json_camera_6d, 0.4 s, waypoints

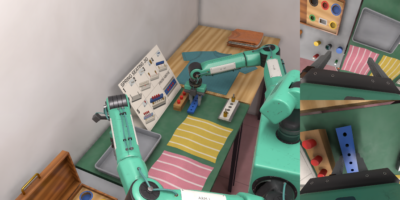R 251 12 1864, 7 78 62, 91 20 -36, 36. L -98 180 1301, 7 78 62, 33 -60 73, 110. Base. Camera 1200, -6 -78 -62
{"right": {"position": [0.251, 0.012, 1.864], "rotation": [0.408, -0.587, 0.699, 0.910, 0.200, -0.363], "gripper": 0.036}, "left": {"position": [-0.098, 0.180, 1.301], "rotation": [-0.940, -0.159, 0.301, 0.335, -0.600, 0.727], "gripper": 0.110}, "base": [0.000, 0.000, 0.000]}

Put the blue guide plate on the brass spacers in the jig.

{"right": {"position": [0.276, -0.035, 1.810], "rotation": [0.422, -0.583, 0.694, 0.904, 0.210, -0.373], "gripper": 0.026}, "left": {"position": [-0.097, 0.180, 1.300], "rotation": [-0.940, -0.159, 0.301, 0.334, -0.601, 0.726], "gripper": 0.110}, "base": [0.000, 0.000, 0.000]}
